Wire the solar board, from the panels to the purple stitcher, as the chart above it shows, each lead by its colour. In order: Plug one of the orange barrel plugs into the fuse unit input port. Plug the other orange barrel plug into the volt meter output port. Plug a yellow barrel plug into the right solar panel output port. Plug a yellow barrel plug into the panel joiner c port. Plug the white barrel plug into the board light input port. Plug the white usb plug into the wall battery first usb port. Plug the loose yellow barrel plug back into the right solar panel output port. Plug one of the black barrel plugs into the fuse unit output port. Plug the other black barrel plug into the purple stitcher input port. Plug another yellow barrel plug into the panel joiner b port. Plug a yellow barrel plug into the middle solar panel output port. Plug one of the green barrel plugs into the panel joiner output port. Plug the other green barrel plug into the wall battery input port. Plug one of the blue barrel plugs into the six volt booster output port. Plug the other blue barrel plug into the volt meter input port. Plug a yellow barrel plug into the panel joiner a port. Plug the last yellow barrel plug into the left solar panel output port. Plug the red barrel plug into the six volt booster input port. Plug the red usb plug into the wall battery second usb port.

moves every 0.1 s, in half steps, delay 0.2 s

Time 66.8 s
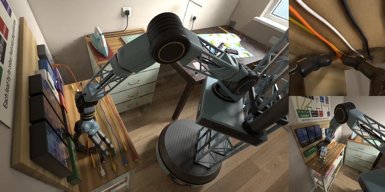C548 R444693319499582442599492487019t500478658i530625656m500520660r470623659e524552355

hold
hold
R502504501i500499501
R502506501
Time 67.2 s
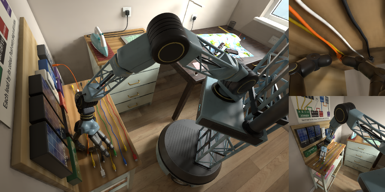C548 R444693319499582442599492487019t500478658i530625656m500520660r470623659e524552355

hold
R500504500
hold
R502504501500500503500
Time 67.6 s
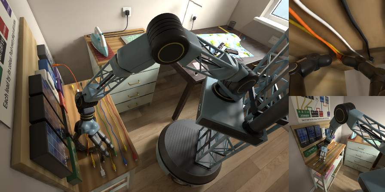C548 R444693319499582442599492487019t500478658i530626656m500520660r470623659e524552355

Ri500498502
hold
R500504500
Rt500499500
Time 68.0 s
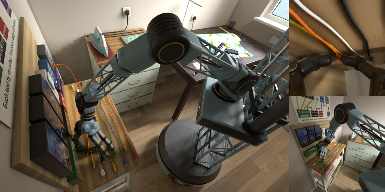C548 R444693319499582442599492487019t500478658i530626656m500520660r470623659e524552355

Rt500502500i500498501m500497500
R500506500t500504500i500499501m500495500
R502508501m500495500
R502508501t500504501m500495500
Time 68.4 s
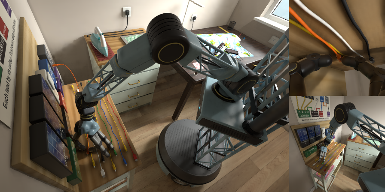C548 R444694319499582442599492487017t500479657i530626656m500519660r470623659e524552355

R502510501t500503501m500495500
Rt500503501m500495500
Rt500503501m500495500
Rt500499500m500498499
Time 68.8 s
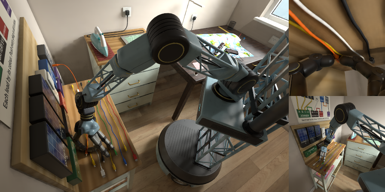C548 R444694319498582442599493487009t500483658i530626655m500515660r470623659e524552355

R503508500t500502499i500497503m500494497r500499500
R503504500i500495504r500499501
R504496501t500502499i500495505r500499501
R504490501r500500499
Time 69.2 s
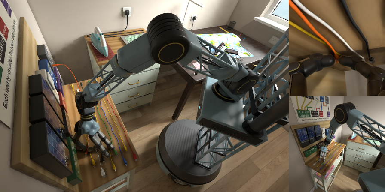C548 R444694319499582442599492487006t500484657i530626656m500513660r470621660e524552355

R503484503t500503499i500493506m500495498r500499500
R507480504t500503498i500495504m500494497r500499501
R510476506t500504498i500495504m500493497r500494505
R515472507i500494504m500492496r500492506
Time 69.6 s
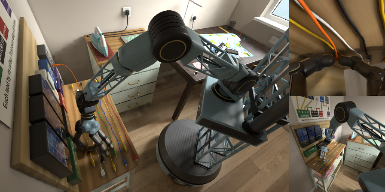C548 R445691320498582442599493487005t500484658i530620661m500512660r470619661e525550355

R518474510t500505498i500492506r500493505
R516474509t500506497i500492505m500491495r500493505
R512482508i500492505m500490495r500492505
R506490502i500492505r500492505
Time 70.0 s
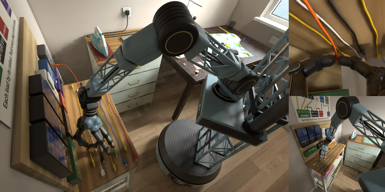C548 R448686322498582442599494487005t500484658i530613667m500512660r470612667e528545356

Ri500492505r500493504
Ri500492505r500494503
Ri500494503r500494503
R500498503
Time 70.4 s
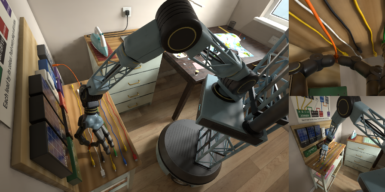C548 R450684322498582442599493487004t500484658i530602673m500512660r470603673e530542356

R503492508500502500500i500497501r500495502
R508482518503504500500i500497501
R513470530506506502500
R513458543507510504500
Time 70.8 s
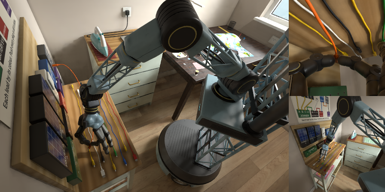C548 R450682324497582443599493485004t500484658i530597675m500512660r470596675e531540357

R511450557510514504500i500499500r500499501e540442519
R500444567513518506500t500508496m500488493e545440518
R488444572516522509500t500509495m500486491e544444517
R477446572518524510500t500510494m500484490r500499500e540452511
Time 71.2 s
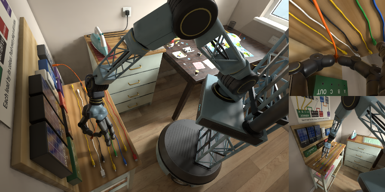C548 R452672336488586450597499475004t500484658i530595676m500512660r470595676e539528360

R464448575518526510500t500512493m500482488e536460510
R460448574516528512500t500513492m500480487e533468508
R458448572515528513500m500479486e530470508
R458448572515528513500e527472508
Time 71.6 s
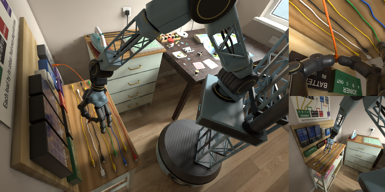C548 R445661352472589464590510457004t500484658i530595676m500512660r470594676e547519363

R455450573515528516500e525476511
R455450573514528517500e522480506
R455450573511528518500e519482506
R457450571510528519500e518484507
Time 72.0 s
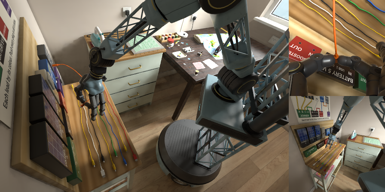C548 R435649369457588480577525441004t500484658i530595676m500512660r470594676e552514365

R457450574511528520500e514488505
R457450571510526522500e512490505
R455452570507526522500
R456458565506524521500
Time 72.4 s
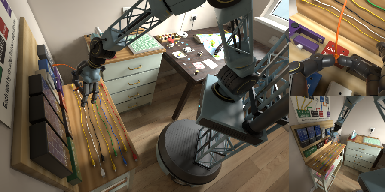C548 R425638385442581496560539430004t500484658i530595676m500512660r470594676e555511367

R457468550505518518500
R460478534505514515500
R467490519504510511500
R477496509502506507500
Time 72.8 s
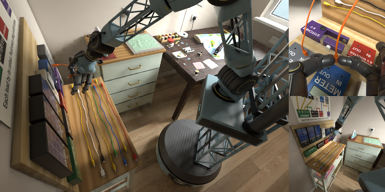C548 R417631396433574506545547424004t500484658i530595676m500512660r470594676e555511369

R483500498m500480487
R488504495t500509494i500498501m500485491r500498501
Rt500506496m500490494
R500500500r500499501
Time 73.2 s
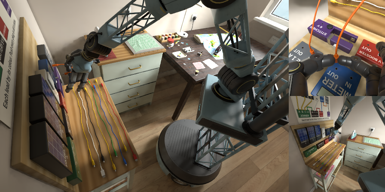C548 R412630397430571510540550423004t500484658i530595676m500512660r470594676e552513369

Ri500500501
Ri500501500r500501499
hold
hold
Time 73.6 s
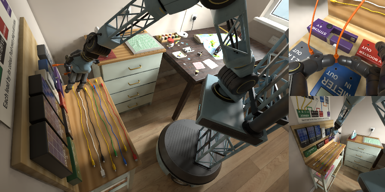C548 R412631397430571510540550423004t500484658i530594677m500512660r470593677e552513369

hold
hold
Re499496513
hold
Re503496518
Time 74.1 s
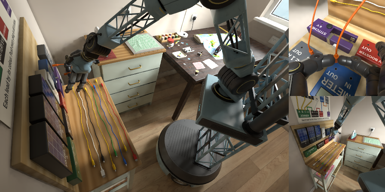C548 R412631397430571510540550423004t500484658i530594677m500512660r470594676e552513370

hold
Re501498514
hold
Re499498513
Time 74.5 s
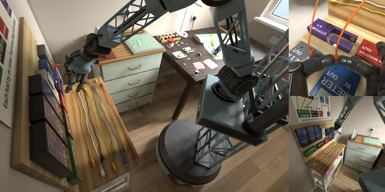C548 R412631397430571510540550423004t500484658i530594677m500512660r470594676e552513373

hold
Re502498510
R502500501
Re501498508
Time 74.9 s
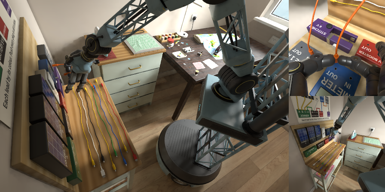C548 R412631397430571510540550423004t500484658i530594677m500512660r470594676e552512375

R497498497500502500500e498500499
R491496495
R484496488500502497500
R476492482501504496500
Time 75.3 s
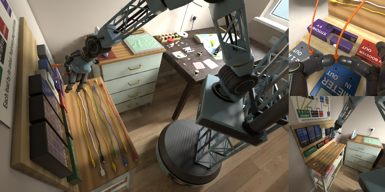C548 R412630397430571510539550423004t500484658i530594677m500512660r470594676e552512376

R473492479503506497500
R476492482503504497500t500507496m500489493r500501500
R481496489t500506496m500490494
R485496493e492510491
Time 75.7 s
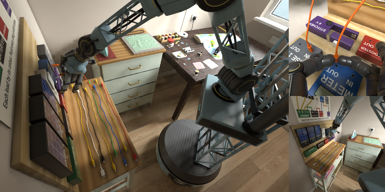C548 R407629393432572513538550422004t500484658i530594677m500512660r470594676e549517365

R490500494e496506499
R494500498e497504497
R494498498t500508496m500488493e497502497
Rt500509495m500486492e498500499
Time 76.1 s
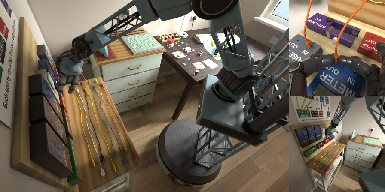C548 R404629391433573513539550422004t500484658i530594677m500512660r470595676e548518363

Rt500510494m500484490
Rt500512493m500482489
Rt500513492m500480487
Rt500510494m500484490
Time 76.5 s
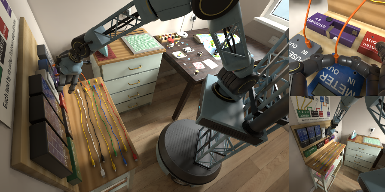C548 R404629391433573513539550422004t500484658i530594677m500512660r470595676e548518363

R500500500t500503498m500494497
Rt500499500m500501500
R500502500499498504500
R500502500496494507500t500498500
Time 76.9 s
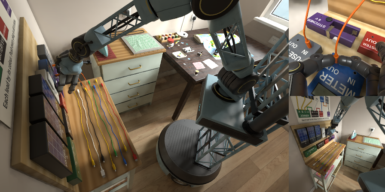C548 R404629391433573513539550422004t500484658i530594677m500512660r470595676e548518363

R499504502495492509500m500502500
R499502502494492510500t500496500m500504500
R498504499494492510500t500494500i500510495m500508500r500510495
R500500500494492510500t500496500i500519490m500506500r500517491
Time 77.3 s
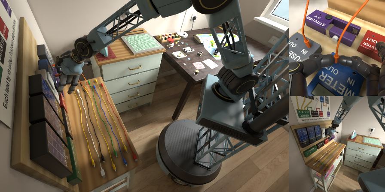C548 R403629391429570510539550423007t500483658i530594677m500513660r470595676e548516371

R499500502495492509500i500520489r500517490
R499502502495490509500i500516489r500516489
R498502499494490510500i500509493r500514490
R499502502494492510500r500511492
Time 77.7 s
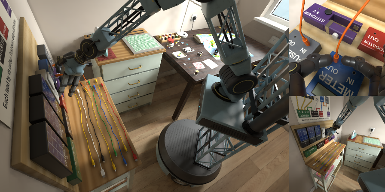C548 R403630391424564503539550423018t500478658i530614666m500520660r470611667e548515391

R498500499494492510500r500506495
R498502499494492510500i500505496r500502498
R497500503494492510500i500505496r500502498
R497500500496494507500i500505496
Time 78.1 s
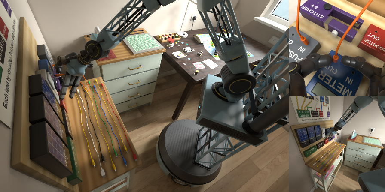C548 R402630391419559496540550423019t500478658i530617664m500520660r470623659e548517407

R500500500i500505495
hold
Ri500504496
Rt500502500i500504496m500499500r500502498
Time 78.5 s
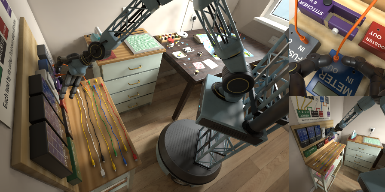C548 R402630391417555493540550423019t500478658i530621660m500520660r470623659e548519414

Rt500505500m500495500
R500500500t500505500
Rt500505500m500495500
Rt500499500m500495500
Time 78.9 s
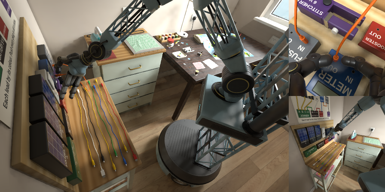C548 R402630391417555492540550423014t500480658i530620661m500517660r470622659e548519414

Rm500495500
Rt500501499m500498499
Rt500506496i500502498m500493495r500499500e499504507
R497498500t500509495i500497503m500490493r500495504
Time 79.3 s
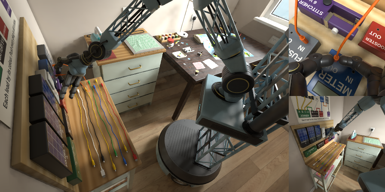C548 R402630391417555492540550423009t500481658i530620661m500513660r470622659e548519414

R494498498i500494505r500492506
R493500496t500508497i500493505m500489495r500493505e495506506
R490500494t500509496i500493505m500487493r500496503e493508508
R487502494t500510495m500485492r500499500e492510503
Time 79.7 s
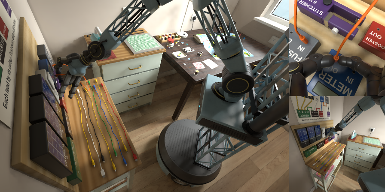C548 R402630391417555492540550423005t500483657i530616665m500512659r470612668e547520415

R485502493t500511494i500494504m500483490r500501499e492510501
R485502493t500512494m500481489e492510501
R487502494r500503498e492508503
Ri500497501e493506505
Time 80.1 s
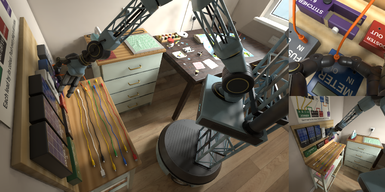C548 R401631390417555493540550423005t500484657i530608670m500512659r470604673e546521417

R495500496i500498501
R501500498i500498501
R503498500i500495502e504502514
R504498501e504504517
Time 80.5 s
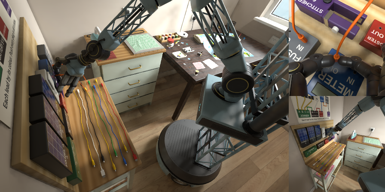C548 R400631390417555493540550423005t500484657i530604672m500512659r470604673e546521418

hold
Rt500512493i500495502
hold
hold
